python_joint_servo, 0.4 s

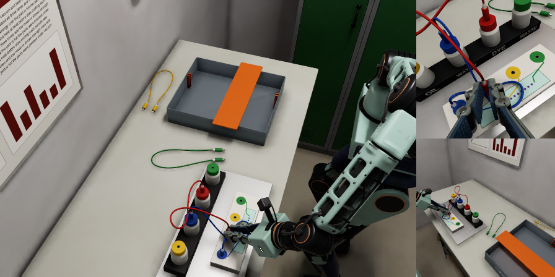R joints -92 58 -23 84 -34 52 122, 348 486 71, 67 -23 -70, -34 -94 -1, 11. Torso joints 381. Base. Camera 218 1067 1105, 22 -63 -74, -94 -33 0
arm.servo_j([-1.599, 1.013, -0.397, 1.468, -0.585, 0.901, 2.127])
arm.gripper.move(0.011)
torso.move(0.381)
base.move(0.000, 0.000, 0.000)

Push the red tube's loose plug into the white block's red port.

arm.servo_j([-1.605, 1.000, -0.398, 1.555, -0.633, 0.779, 2.101])
arm.gripper.move(0.000)
torso.move(0.379)
